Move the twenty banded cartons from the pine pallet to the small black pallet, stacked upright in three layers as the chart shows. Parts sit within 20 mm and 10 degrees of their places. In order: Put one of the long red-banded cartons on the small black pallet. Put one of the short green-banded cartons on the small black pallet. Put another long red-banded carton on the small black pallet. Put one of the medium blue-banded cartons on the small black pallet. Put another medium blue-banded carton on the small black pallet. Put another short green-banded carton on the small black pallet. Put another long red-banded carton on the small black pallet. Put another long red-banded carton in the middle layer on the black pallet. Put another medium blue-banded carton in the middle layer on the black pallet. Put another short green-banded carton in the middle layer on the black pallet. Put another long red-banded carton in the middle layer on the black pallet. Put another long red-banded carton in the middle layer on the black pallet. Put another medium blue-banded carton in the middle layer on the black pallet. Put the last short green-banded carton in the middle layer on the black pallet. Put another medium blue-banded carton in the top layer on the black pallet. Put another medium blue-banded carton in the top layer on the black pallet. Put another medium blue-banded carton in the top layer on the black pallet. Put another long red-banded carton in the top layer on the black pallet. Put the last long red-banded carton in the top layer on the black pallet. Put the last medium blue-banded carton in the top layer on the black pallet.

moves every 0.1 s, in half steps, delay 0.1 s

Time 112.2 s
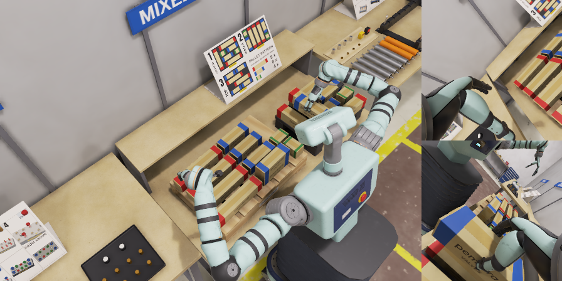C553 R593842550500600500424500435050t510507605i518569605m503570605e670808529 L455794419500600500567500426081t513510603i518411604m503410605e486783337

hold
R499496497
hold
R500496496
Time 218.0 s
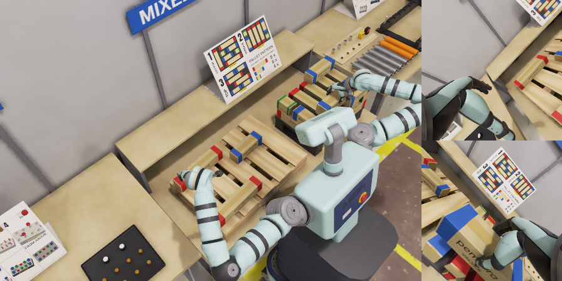C553 R617827548500600500435500576050t513510605i518572606m504573606e693780488 L455794419500600500567500426081t513510603i518411604m503410605e486783337

hold
Rt502542485
hold
hold
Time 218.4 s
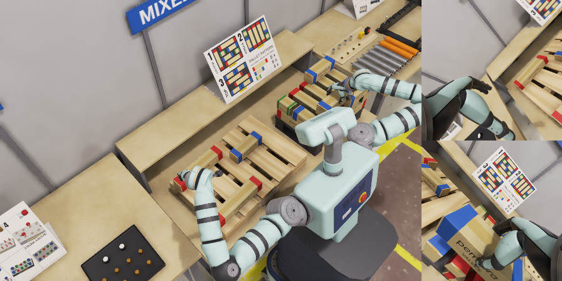C553 R617827548500600500435500576050t512509605i518572606m504573606e693780488 L455794419500600500567500426081t513510603i518411604m503410605e486783337

R499496497
hold
hold
hold
R502510496500502500500
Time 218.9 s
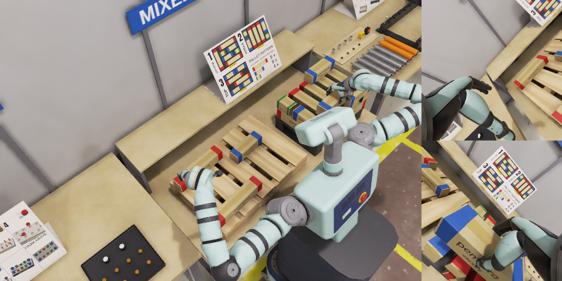C553 R617827548500600500435500576050t511509605i518572606m504573606e693780488 L455794419500600500567500426081t513510603i518411604m503410605e486783337

R502526496499504502500e500506504
R501546498t505543485e498508508
R501562498e496502513
R503566499e494500517
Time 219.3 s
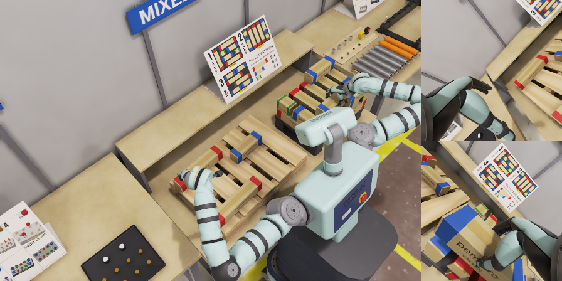C553 R617836548499600500436500577050t511509605i518572606m504573606e693781489 L455794419500600500567500426081t513510603i518411604m503410605e486783337

R502560496e493500519
R502546496e494502517
R501526498e496502513
R501510498
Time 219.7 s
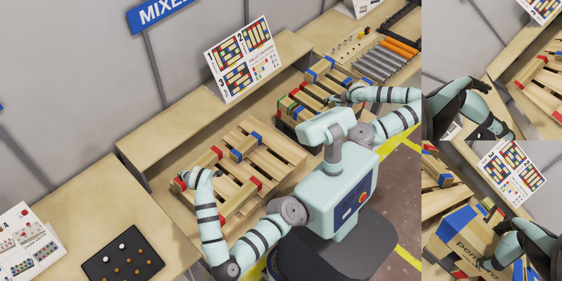C553 R617849548499600500436500577050t511509605i518572606m504573606e692781493 L455794419500600500567500426081t513510603i518411604m503410605e486783337

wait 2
Rt506543485
R501500498t504533492i499478497m500487498
R501498498t501512499i500492500m500495500
Rt500499500i500501500m500501500
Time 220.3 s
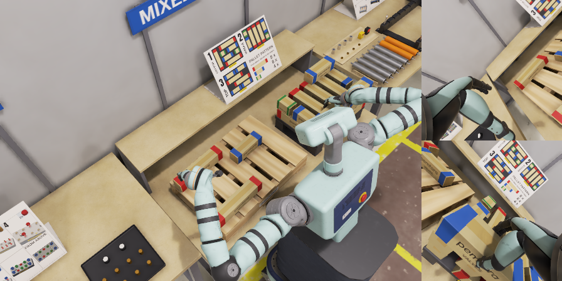C553 R617849548499600500436500577051t511509605i517572606m504573606e692781493 L455794419500600500567500426081t513510603i518411604m503410605e486783337

R503496499t500499500i500501500m500501500
Rt500499500i500502500m500502500
R502494496t500499500i500502500m500502500
R502490496t500496499i500505500m500505500
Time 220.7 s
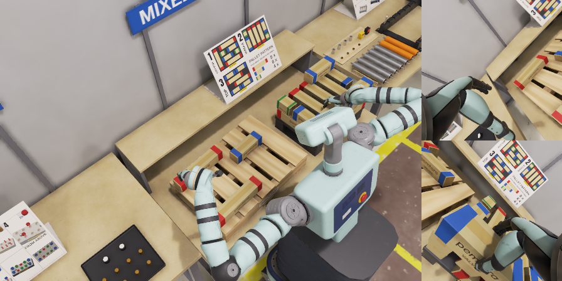C553 R617849547499600500436500577057t511506605i518575606m504576606e692781493 L455794419500600500567500426081t513510603i518411604m503410605e486783337

R503480499t501489499i500512499m500511499
R498470499t501489500i500512499m500512500
R484452501i500507499m500507499
R464442500t501498500i500499500m500500499
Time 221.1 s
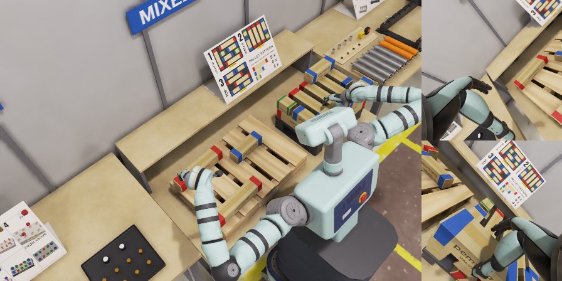C553 R614840548499600500436500577080t512494604i518588605m503587605e692780492 L455794419500600500567500426081t513510603i518411604m503410605e486783337

R433458500i500496501m500496500
R405484502i500496500m500496500
R394504499i500497500
R392514494500498500500
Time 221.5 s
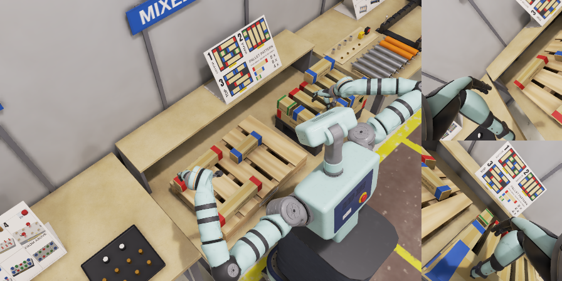C553 R596838548500600499436500577075t513495604i518583605m504583605e682779511 L455794419500600500567500426081t513510603i518411604m503410605e486783337

R393516486
R396518480
R397520474
R396520467501498503500e385510566
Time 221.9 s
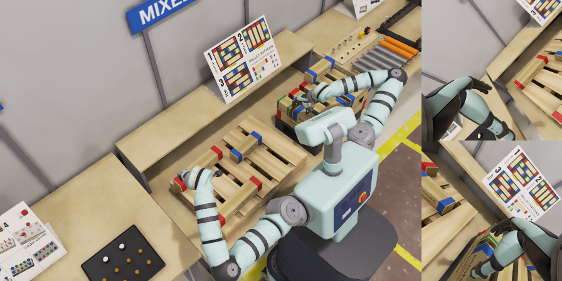C553 R572842545500600499435501576074t513495604i518582605m504583605e661781531 L455794419500600500567500426081t513510603i518411604m503410605e486783337

R400520460
R403518452502498501500
R410518443502498501500
R416520434502496501500
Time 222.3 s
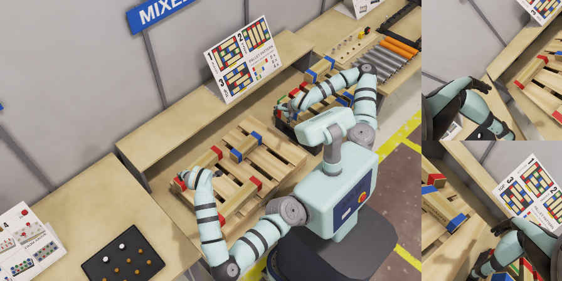C553 R548848533500600499434501575074t513495604i518582605m504583605e634783541 L455794419500600500567500426081t513510603i518411604m503410605e486783337

R422520428
R427520422
R435520415499498502500
R442518409
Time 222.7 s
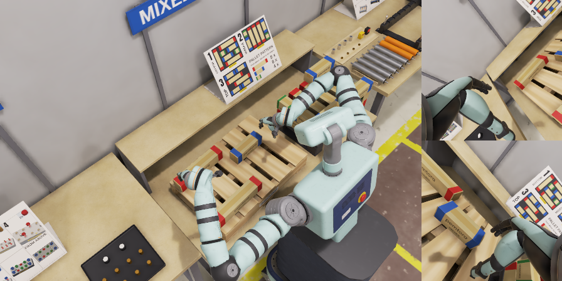C553 R533852518500600500433501574074t513495604i518582605m504583605e608787542 L455794419500600500567500426081t513510603i518411604m503410605e486783337

R451518405500498500500e393504468
R457520401500496500500e398504459
R463520397
R471518396
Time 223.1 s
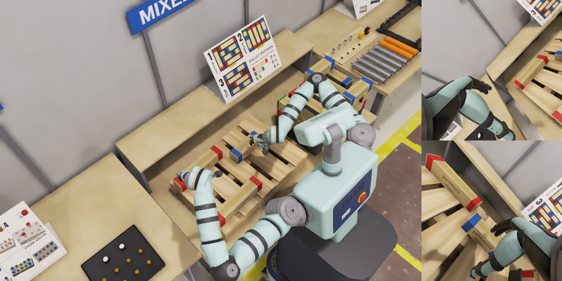C553 R522857497501600500432501573074t513495604i518582605m504583605e584788533 L455794419500600500567500426081t513510603i518411604m503410605e486783337

R477520397
R481522397499498502500
R487526404
R491530418
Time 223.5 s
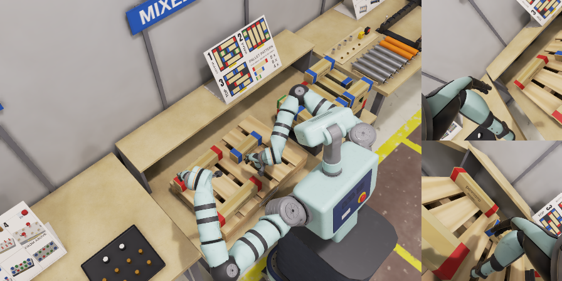C553 R516864472500600500431500573074t513495604i518582605m504583605e566790517 L455794419500600500567500426081t513510603i518411604m503410605e486783337

R496530445
R501526471
R501514489
R502502496
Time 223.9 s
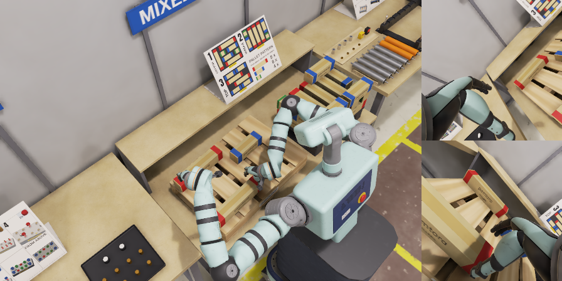C553 R515869466500600500431500573074t513495604i518582605m504583605e560794511 L455794419500600500567500426081t513510603i518411604m503410605e486783338

hold
hold
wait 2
R504498502
R505496503
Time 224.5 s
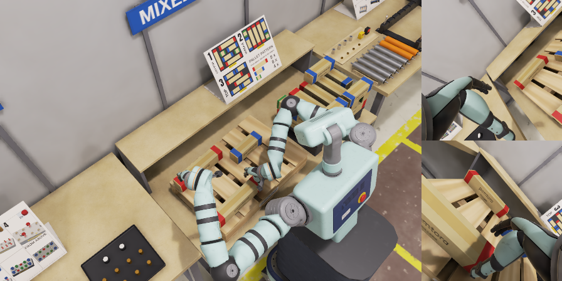C553 R515869466500600499431501573074t513495604i518582605m504583605e560794511 L455794419500600500567500426081t513510603i518411604m503410605e486783337

R504496502
hold
hold
B500501500
B500509500
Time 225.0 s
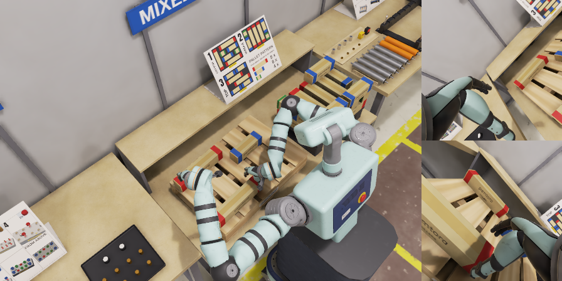C553 R515869466500600499431501573074t513495604i518582605m504583605e560794511 L455794419500600500567500426081t513510603i518411604m503410605e486783337

B500524500
B500538500
B499546500
B499546501
